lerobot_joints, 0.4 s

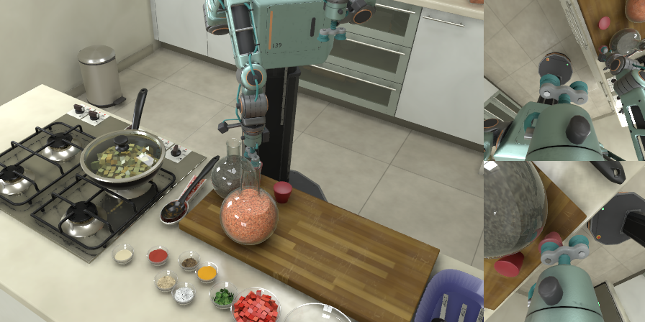R joints 133 2 5 110 5 -22 79, 518 -234 78, 3 1 -100, -98 -17 -3, 0. L joints 158 -10 42 76 39 -78 5, 488 -20 433, 0 0 -100, 0 -100 0, 40. Torso joints 744. Camera 1607 -517 999, -75 17 -64, 21 98 1
{"right_j1.pos": 133.4, "right_j2.pos": 2.4, "right_j3.pos": 4.9, "right_j4.pos": 110.0, "right_j5.pos": 5.3, "right_j6.pos": -21.8, "right_j7.pos": 79.5, "right_grip.pos": 0, "left_j1.pos": 157.7, "left_j2.pos": -10.5, "left_j3.pos": 42.0, "left_j4.pos": 76.0, "left_j5.pos": 38.5, "left_j6.pos": -78.0, "left_j7.pos": 4.6, "left_grip.pos": 100, "t1.pos": 744.4}

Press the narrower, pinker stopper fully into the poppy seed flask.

{"right_j1.pos": 139.1, "right_j2.pos": 2.5, "right_j3.pos": 5.1, "right_j4.pos": 109.7, "right_j5.pos": 5.9, "right_j6.pos": -29.5, "right_j7.pos": 79.3, "right_grip.pos": 0, "left_j1.pos": 157.5, "left_j2.pos": -10.7, "left_j3.pos": 41.8, "left_j4.pos": 75.5, "left_j5.pos": 38.4, "left_j6.pos": -78.2, "left_j7.pos": 4.5, "left_grip.pos": 100, "t1.pos": 744.4}
